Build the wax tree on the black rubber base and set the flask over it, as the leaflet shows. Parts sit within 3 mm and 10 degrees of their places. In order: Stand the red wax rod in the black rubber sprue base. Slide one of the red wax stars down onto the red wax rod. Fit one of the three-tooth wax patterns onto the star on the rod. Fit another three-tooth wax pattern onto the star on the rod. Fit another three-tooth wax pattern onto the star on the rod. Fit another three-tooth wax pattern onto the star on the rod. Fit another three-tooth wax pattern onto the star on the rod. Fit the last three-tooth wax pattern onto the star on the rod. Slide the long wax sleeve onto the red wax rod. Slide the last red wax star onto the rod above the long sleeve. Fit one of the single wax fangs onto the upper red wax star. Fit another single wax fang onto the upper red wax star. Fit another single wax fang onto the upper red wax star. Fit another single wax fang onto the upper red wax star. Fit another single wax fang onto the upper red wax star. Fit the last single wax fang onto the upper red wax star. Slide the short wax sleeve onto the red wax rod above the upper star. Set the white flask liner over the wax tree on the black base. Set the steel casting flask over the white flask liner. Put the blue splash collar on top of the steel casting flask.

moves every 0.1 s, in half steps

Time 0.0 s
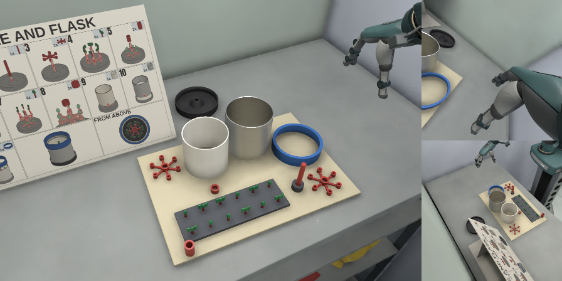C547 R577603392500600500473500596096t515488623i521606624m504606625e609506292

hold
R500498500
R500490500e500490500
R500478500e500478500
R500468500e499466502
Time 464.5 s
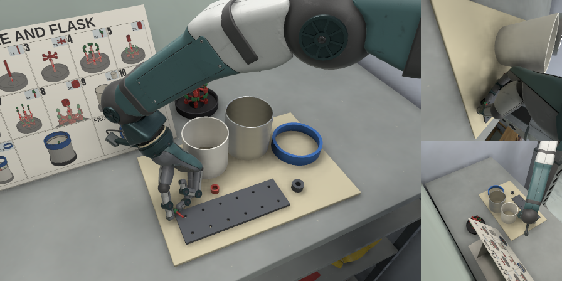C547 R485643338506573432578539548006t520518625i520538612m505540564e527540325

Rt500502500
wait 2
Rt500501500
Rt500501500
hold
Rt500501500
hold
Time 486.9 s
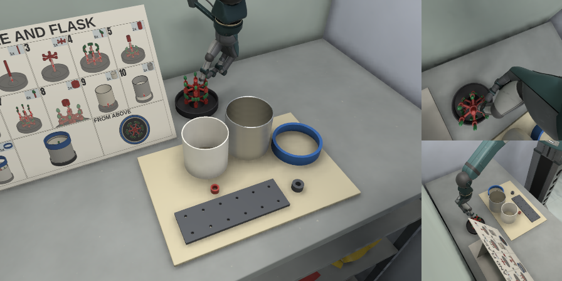C547 R497629425454580462554559560004t521521624i520540614m505540564e555535358

R500504500
hold
hold
hold
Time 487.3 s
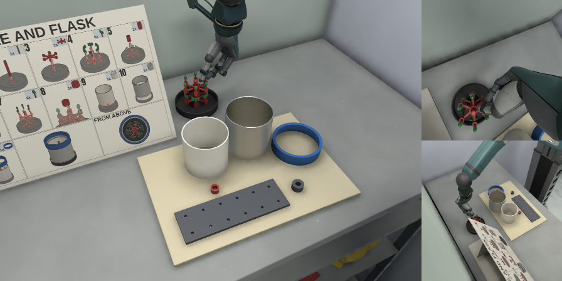C547 R497629425454580462554559560004t521521624i520540614m505540564e555536358

hold
R504500498500508500500
R505502497499516502500
R504500498
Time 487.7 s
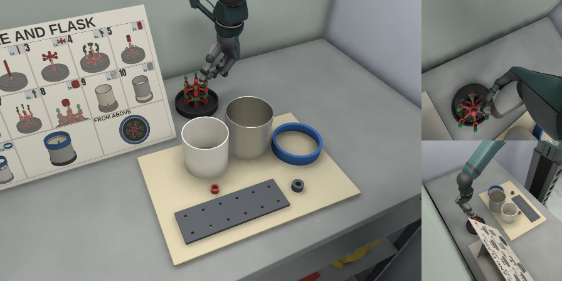C547 R498629425451580465557559556004t521521624i520540614m505540564e555534358

R501500498500506500500
hold
hold
hold
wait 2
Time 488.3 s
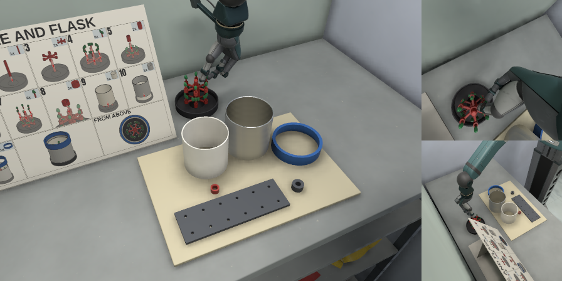C547 R498629425451580466558559556004t521521624i520540614m505540564e555533358

hold
Rt502496500
hold
Rt502495500
Rt500498500
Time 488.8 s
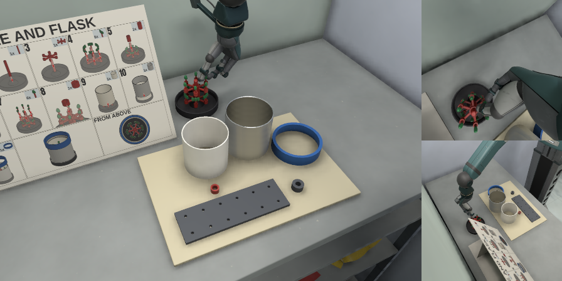C547 R498629425451580466558559556007t523518624i520539614m505540564e555533358

Rt499500500
hold
Rt499501500
Rt499501500
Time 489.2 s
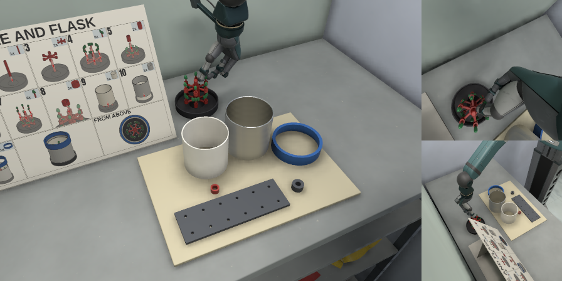C547 R498629425451580466558559556007t522518624i520539614m505540564e555533358

hold
hold
hold
hold
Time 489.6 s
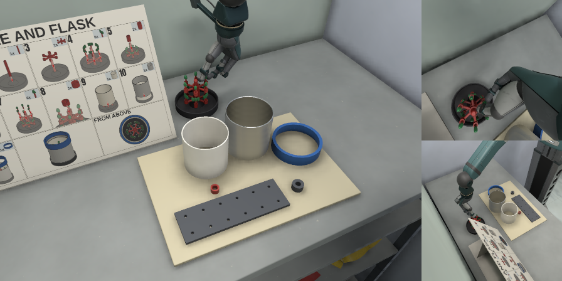C547 R498629425451580466558559556006t521518624i520539614m505540564e555533358

hold
hold
hold
hold
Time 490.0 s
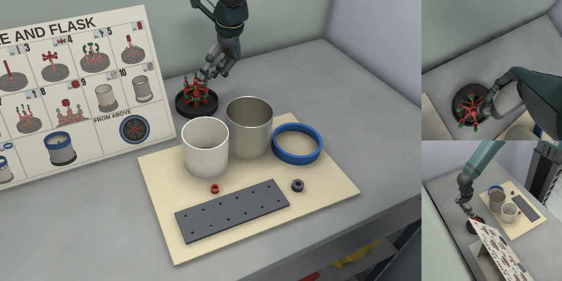C547 R498629425451580466558559556006t521518624i520539614m505540564e555533358

hold
hold
hold
hold
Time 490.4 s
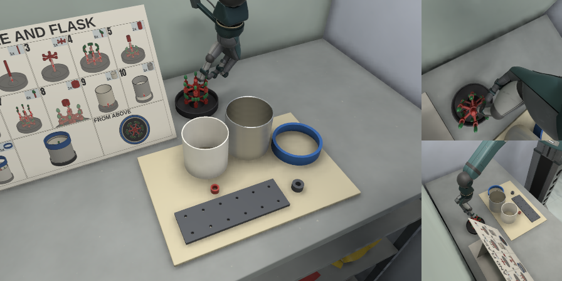C547 R498629425451580466558559556006t521518624i520539614m505540564e555533358

hold
hold
hold
hold
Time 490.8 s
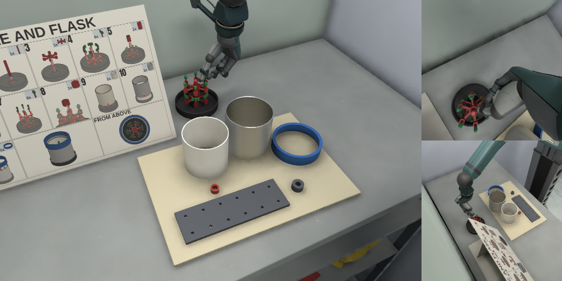C547 R498629425451580466558559556006t521518624i520539614m505540564e555533358

hold
R502498501t499499500
R503496503
R505490504
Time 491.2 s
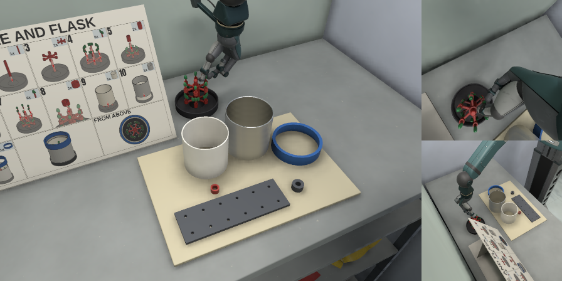C547 R498629425451580466558559556007t520518624i520539614m505540564e555533358

R503484503
R502472501
R503464500
R500460500
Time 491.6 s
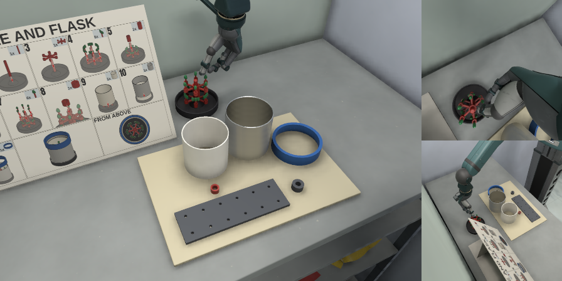C547 R498624426451580466558559556007t520518624i520539614m505540564e556528358

R500466500500500500500
R500478500
hold
hold
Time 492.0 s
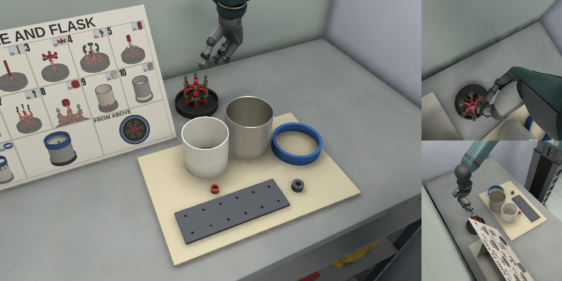C547 R499619426451580466558559556007t520518624i520539614m505540564e556524358

hold
R498490496502490501500
R495480491504476501500
R493480484509460502500
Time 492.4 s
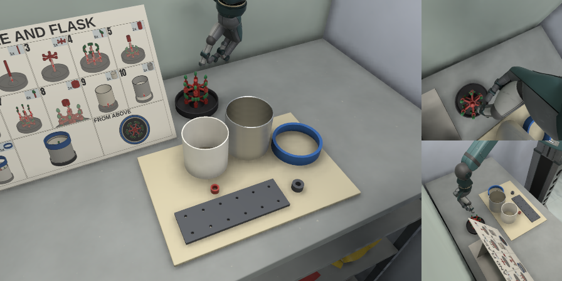C547 R498617425453581464553559561007t520518624i520539614m505540564e556521357

R491488480512444502500
R489492478516430500500
R488490477518420497500
R488486480521414496500
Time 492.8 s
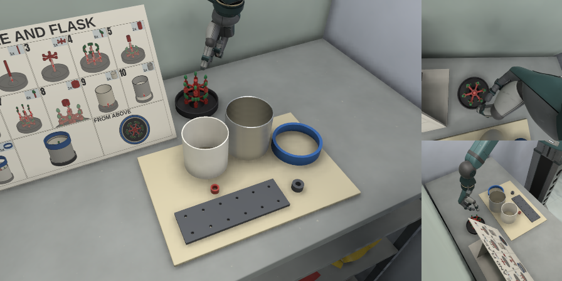C547 R497615420474585454518551584007t520518624i520539614m505540564e555514355

R488486483524412496500
R487490487525416495500
R486494491525420492500
R488500495522432492500
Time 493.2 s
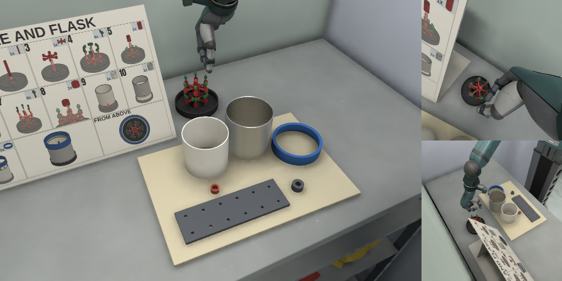C547 R495613418504593463465536587007t520517624i520539614m505540564e554510353

R490504497519444492500
R494512498512460495500
R496518499508476496500
R497516500504488498500
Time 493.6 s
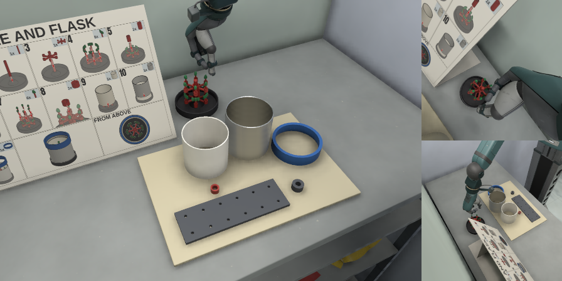C547 R494615418518596477441529575007t520517624i520539614m505540564e553511352

hold
hold
hold
Rt495502500i501514508
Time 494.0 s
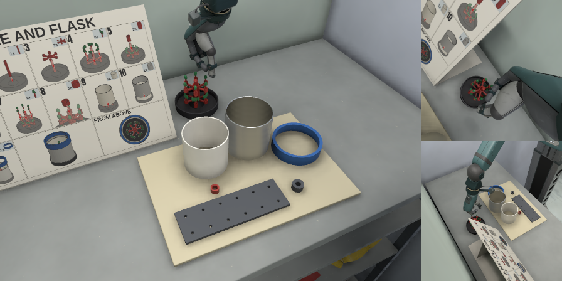C547 R494616418518596478440529574007t520518624i520539614m505540564e552511352

Ri500514508
Ri500515507
Ri499516505
Ri500516505
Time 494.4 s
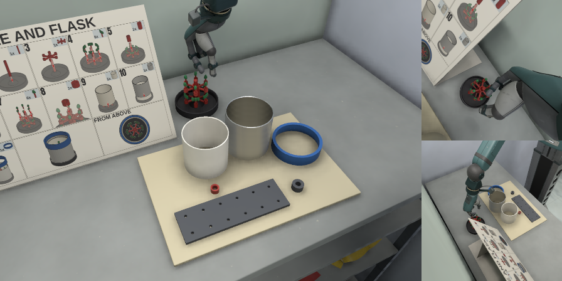C547 R494616418518596477440529574016t515519624i520560624m505540564e552511352

Ri500516504
Ri501517502
Ri501517501
Ri501517500
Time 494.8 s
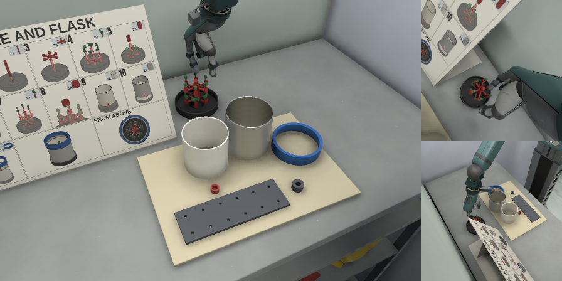C547 R494616418518596477440529574027t515519624i521581627m505540564e552511352

Ri500513500
Ri500510500
Ri500507500
Ri500507499
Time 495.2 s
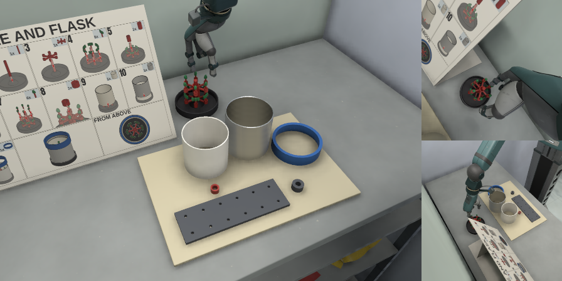C547 R494616418518596477440529574033t515519624i521595627m505540564e552511352

Ri500507499
Ri500507498
Ri500506498
Ri500504499
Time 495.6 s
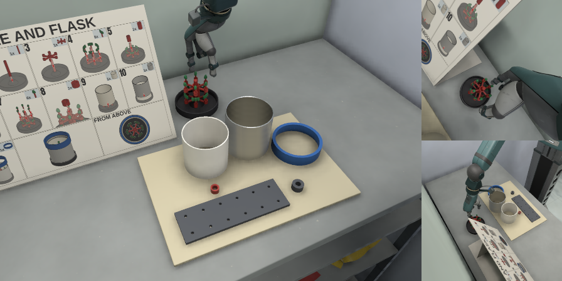C547 R494616418518596477440529574036t515519624i521600626m505540564e552511352

hold
R500506500
R498512499
R498514499
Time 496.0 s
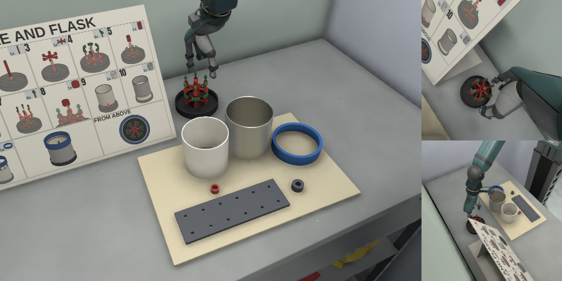C547 R494618418518596477440529574038t515519624i521604625m505540564e552512352

R500514500i500502499
R502512501
R502510501
R500508500
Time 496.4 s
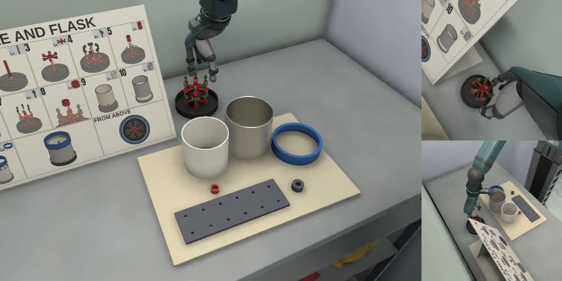C547 R494620418519596477440529574037t515519624i521602625m505540564e552514353

R501508498
R500504500500502500500
hold
hold
